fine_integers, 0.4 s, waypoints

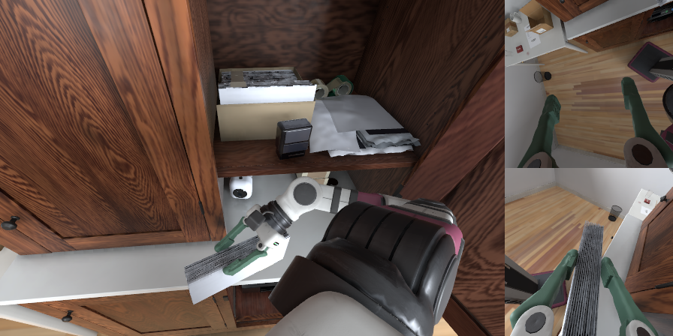R 266 -171 233, 32 79 -52, 92 -39 -4, 36. L 250 287 572, 44 1 -90, -61 -73 -31, 100. Camera 103 -62 682, 46 -54 -70, -76 -65 0
26568,-17119,23300,-19574,-12695,-10692,3598,24975,28695,57238,-26989,10694,-6138,10000

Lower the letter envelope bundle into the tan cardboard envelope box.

29199,-18133,39248,-19197,-15974,-6897,2332,24998,28692,57238,-26998,10704,-6132,10000
